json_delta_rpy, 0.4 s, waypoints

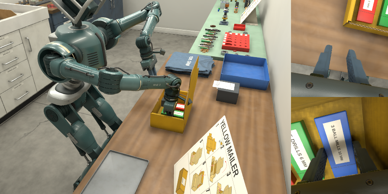R 537 -82 23, 0 -1 -100, 2 -100 1, 48. L 390 114 124, 32 -1 -95, 0 -100 1, 28. Base. Camera 737 -983 746, -29 79 -54, 94 34 0

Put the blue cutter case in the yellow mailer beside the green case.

{"right": {"position": {"x": -3.1, "y": 0.2, "z": 18.3}, "rotation": {"roll": 0.2, "pitch": 0.4, "yaw": 0.0}, "grip": 0.57}, "left": {"position": {"x": 33.0, "y": 13.5, "z": 19.5}, "rotation": {"roll": -1.7, "pitch": -2.7, "yaw": -18.1}, "grip": 0.41}, "base": {"forward": 0.1, "left": 0.0, "turn_left": 0.0}}
